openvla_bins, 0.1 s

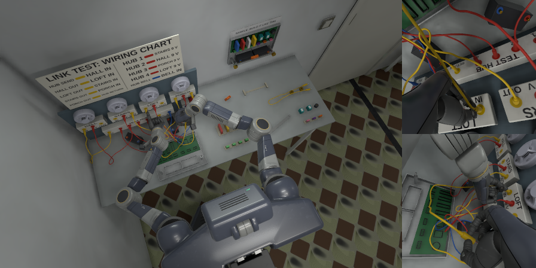R -82 -50 1366, 20 36 91, -98 2 21, 0, tips 18 35 106, 19 56 108, 7 45 63, -10 43 56, -22 42 51. L -291 -105 1403, -48 -85 24, -22 -15 -96, 0, tips 12 -33 126, 18 -46 124, 7 -44 65, -10 -42 57, -21 -41 52. Base. Camera 1474, -3 -36 -93

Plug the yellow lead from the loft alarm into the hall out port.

128 128 128 128 128 128 0 128 128 128 128 128 128 128 128 128 128 128 128 128 128 128 128 130 127 128 128 128 0 128 128 128 128 128 128 128 128 128 128 128 128 128 128 128 128 128 128
